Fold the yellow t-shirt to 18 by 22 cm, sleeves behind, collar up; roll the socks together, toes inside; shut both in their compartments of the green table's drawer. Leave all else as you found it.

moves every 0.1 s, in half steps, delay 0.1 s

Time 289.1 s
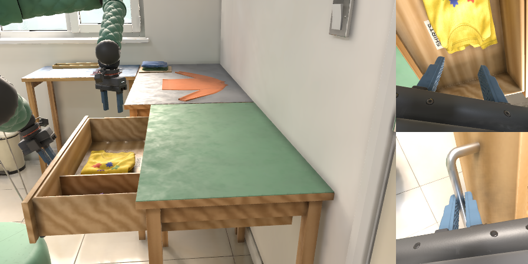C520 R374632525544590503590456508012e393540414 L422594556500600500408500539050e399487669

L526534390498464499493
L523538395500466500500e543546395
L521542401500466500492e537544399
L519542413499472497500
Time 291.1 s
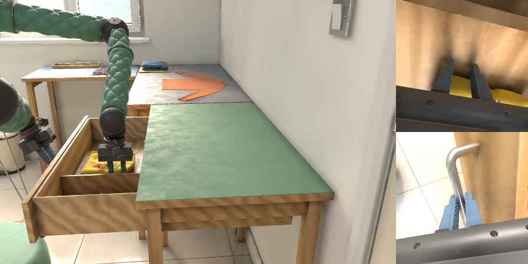C520 R374632525544590504590456508012e394540414 L432641513500600500400500492027e412523621

L498500511
L497498517
L497496521500498500500
L496496523e499500509
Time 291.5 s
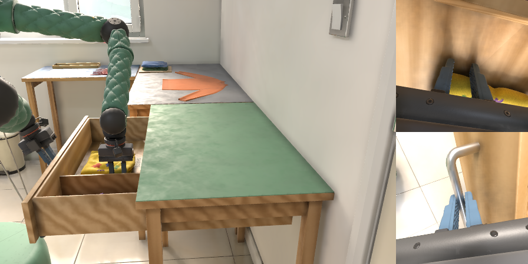C520 R374632525544590504590456508012e394540414 L432642516500600500400500492027e411523624

L497496521
L498496520501500498497
L498498515500500500496
L498498508500500500509
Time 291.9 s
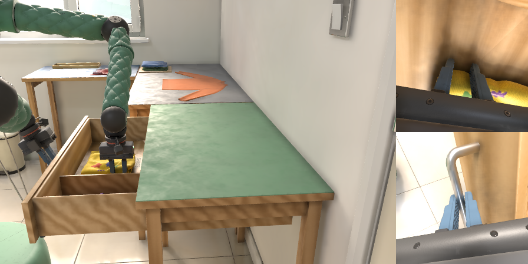C520 R374632525543590504590456508012e393540414 L432642520500600500400500491023e411521626

hold
hold
hold
hold
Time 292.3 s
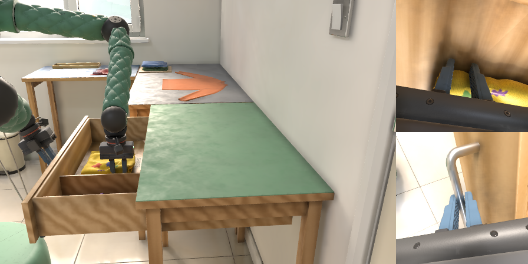C520 R374632525543590504590456508012e393540414 L432642520500600500400500491026e411522626

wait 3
L498496503
L497496505
hold
hold
L499498502
L500498500
L500496496
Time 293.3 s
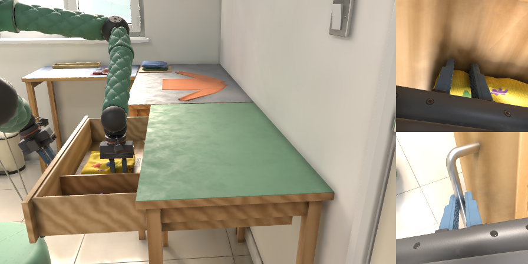C520 R374632525543590504590456508012e393540414 L431642520500600500400500491026e411521627

L499496490
L498496487
L498496485
L500494484
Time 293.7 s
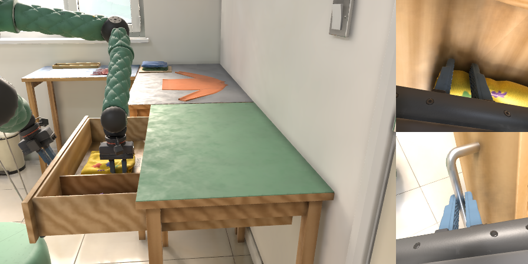C520 R374632525543590504590456508012e393540414 L432642519500600500400500491026e411522625

L501492487
L500482493
L497470498500500500503
L496454500e503478499
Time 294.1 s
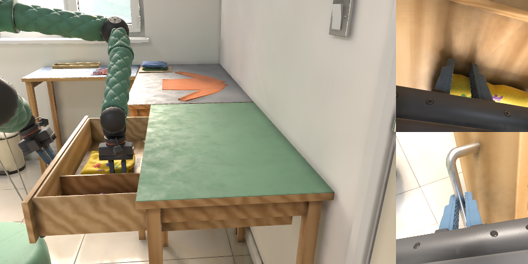C520 R374632525543590504590456508012e393540414 L432640516500600500400500491026e412522623

L497444498498500499504
L497444498
L497454501
L497472501
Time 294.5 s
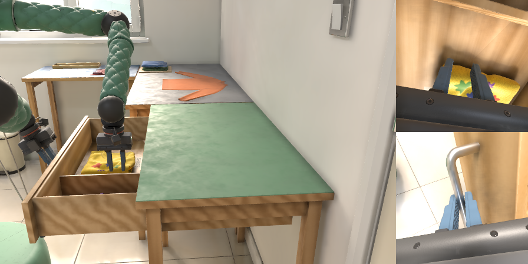C520 R374632525543590504590456508012e393540414 L431630515500600499400500491030e412515625

L497488501
hold
hold
L496482507500500500507
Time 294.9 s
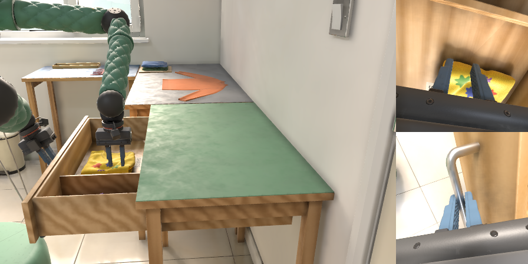C520 R374632525543590504590456508012e393540414 L431627515500600499400500492030e412514626

L495468513500500500514
L494452518e500472516
L492446518500500500507
L489436522
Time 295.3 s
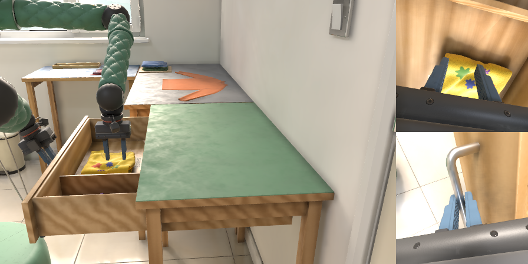C520 R374632525543590504590456508012e393540414 L431619518501600499400500491051e412507630

L487436525500500500507
L490440529
L486446531502500501505e493468531
L486454536
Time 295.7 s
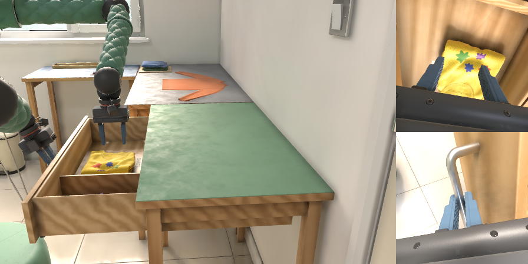C520 R374632525543590504590456508012e393540414 L429608523501600499400501491063e411501635

L485460540500500500504
L484466551
L482466561500500500505
L476470572e479482567
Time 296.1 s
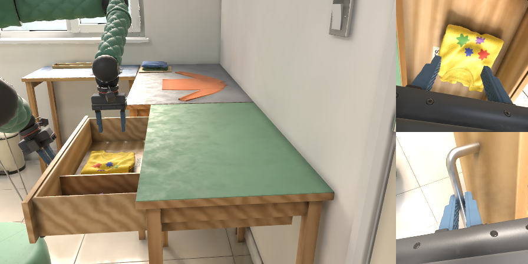C520 R374632525543590504590456508012e393540414 L426601532501600500400501491072e409495645

L474470580500500500504e474480575
L473470589e468482581
L471472597501500503505e461484589
L469474603e455480592
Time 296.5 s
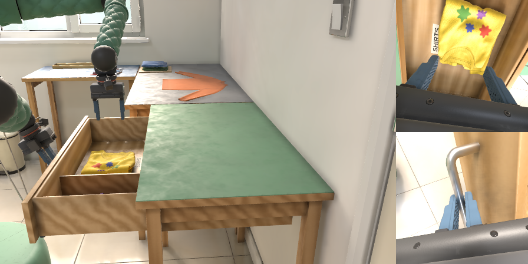C520 R374632525543590504590456508012e393540414 L420594551500600500400500492081e401488665

L469474607500500500504
L468474609
L469474612500500500505e434488600
L467478611e431488594
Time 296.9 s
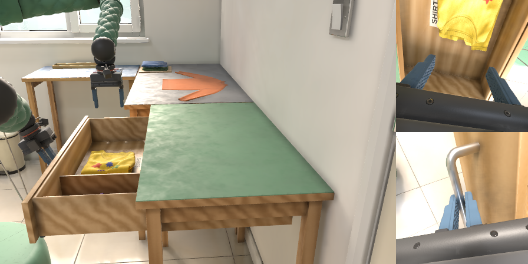C520 R374632525543590504590456508012e393540413 L414589574501600499400501492090e388484687

L468478609502500501504
L469478607
L469480603502500501505e420500585
L472482595e422498572
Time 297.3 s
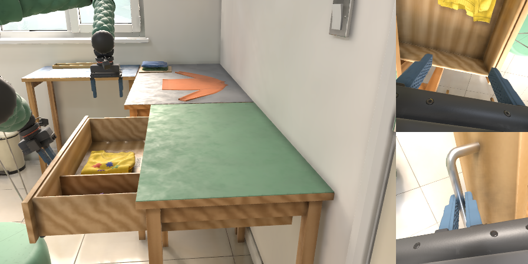C520 R374632525543590504590456508012e393540413 L408586593500600499400500492099e375482702

L473484589502500501504e423500568
L475484581e427504561
L479484571500500500505e433506551
L482486561
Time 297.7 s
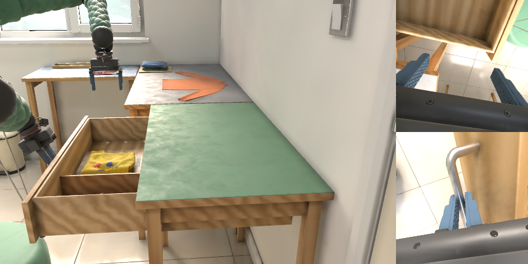C520 R374632525543590504590456508012e393540413 L403583611500600499400500492108e358482717

L485488549
L489492526
hold
hold
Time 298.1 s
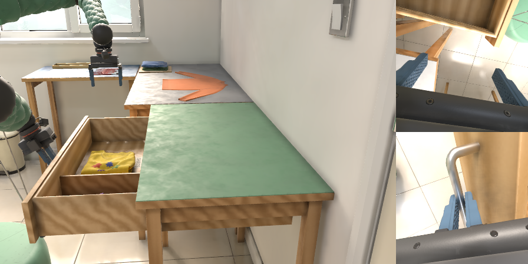C520 R374632525543590504590456508012e393540413 L401581620500600499400500492108e346483725

hold
L499496497
R498498499
L499496497
L499496495
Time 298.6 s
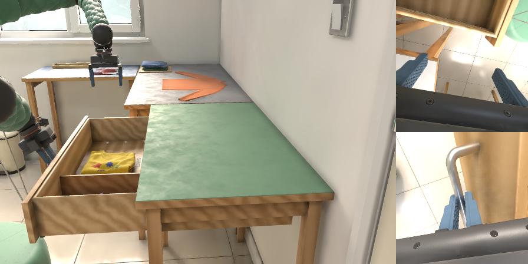C520 R374632525543590503590456508012e393540413 L401581620500600499400500492108e346483725

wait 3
R501498498
hold
R505498499
R510498499
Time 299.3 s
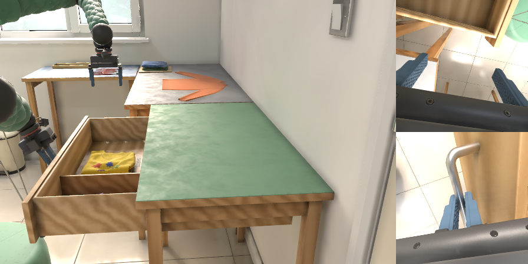C520 R375632525544590503590456508012e393540413 L401581620500600499400500492108e347483725

R516498500501502498500
R519498500
R521498501
R525498501502500497500
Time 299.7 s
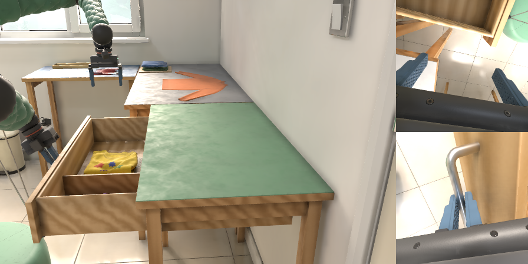C520 R378632525544590503590456508012e393538413 L401581620500600499400500492108e347483725

R528498500
R532498501500502496500
R534498502500502496500e506486501
R538498502e507484504
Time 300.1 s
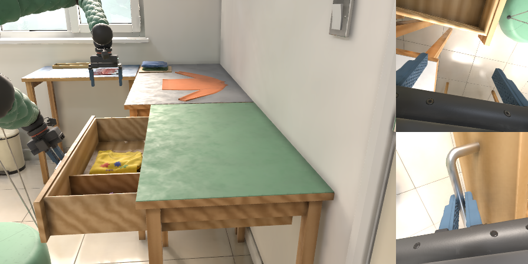C520 R382632526545589504589455508012e393537412 L401581620500600499400500492108e347483725

R541498501e504484500
R541498501500502496500e504488500
R543498502e505488503
R546498501500502496500e505488503
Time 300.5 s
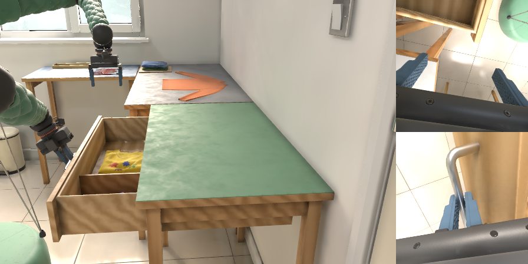C520 R390632526546589504588454508012e394534413 L401581620500600499400500492108e347483725

R550498502501502494500e505488503
R550498502501502494500e505490503
R550498502501502494500e506490506
R552498503501502491500
